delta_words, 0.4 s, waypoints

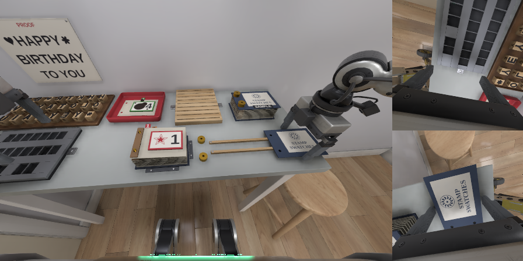R 305 320 245, 0 100 0, 7 0 -100, 110. L -404 241 195, 0 100 0, -7 0 100, 110. Base. Head 0 49. Camera 341, 0 75 66, 100 0 0

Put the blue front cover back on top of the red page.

R down 3 tipaway 0 L right 0 B500500500 E499500
